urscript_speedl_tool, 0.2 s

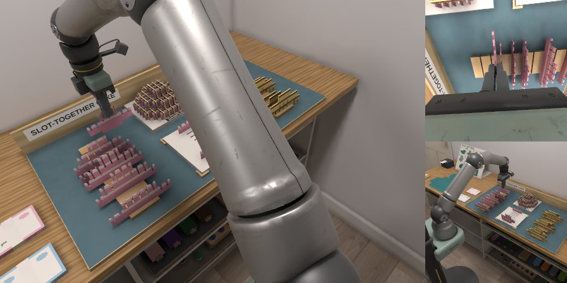R -309 444 604, 0 100 0, 65 0 -76, 2. Base. Camera 600, -5 69 72, 100 8 0

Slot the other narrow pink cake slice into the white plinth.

speedl(in_tool([0.235, 0.128, -0.031, 0.00, 0.00, 0.00]), a=5)
rq_move(255)
set_base([0.000, 0.000, 0.00])
